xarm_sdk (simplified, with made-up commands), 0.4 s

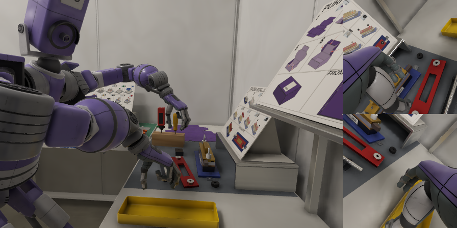R 473 -75 69, -1 4 -100, 96 27 0, 70, tips 15 4 124, 24 89 125, 6 89 126, -10 40 66. L 512 201 192, 0 0 -100, -91 42 0, 42, tips 15 -18 124, 24 -75 125, 7 -75 125, -10 -40 66. Base. Camera 544 -658 382, -6 99 -16, 100 7 2
right.set_servo_cartesian([473.2, -75.0, 69.0, 180.0, -2.5, 105.7])
right.set_gripper_position(618)
right.move_thumb(15.2, 4.3, 124.3)
right.move_index(23.7, 89.2, 125.3)
right.move_middle(6.1, 89.1, 125.8)
right.move_ring(-9.9, 40.4, 66.0)
left.set_servo_cartesian([512.2, 200.8, 192.3, 179.8, 0.2, -114.7])
left.set_gripper_position(373)
left.move_thumb(15.1, -18.0, 124.3)
left.move_index(23.9, -75.0, 125.2)
left.move_middle(6.6, -75.3, 125.1)
left.move_ring(-10.1, -40.5, 65.9)
base.move(0.0, 0.0, 0.0)

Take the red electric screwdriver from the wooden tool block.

right.set_servo_cartesian([473.3, -75.0, 68.9, 180.0, -2.5, 105.7])
right.set_gripper_position(619)
right.move_thumb(15.0, 4.1, 124.4)
right.move_index(23.6, 89.4, 125.3)
right.move_middle(6.1, 89.2, 125.9)
right.move_ring(-9.8, 40.4, 66.1)
left.set_servo_cartesian([502.6, 232.7, 217.2, 179.7, 0.2, -102.4])
left.set_gripper_position(514)
left.move_thumb(15.1, -10.0, 124.3)
left.move_index(23.9, -83.0, 125.2)
left.move_middle(6.6, -83.3, 125.1)
left.move_ring(-10.1, -40.5, 66.0)
base.move(-0.1, 0.0, 0.0)
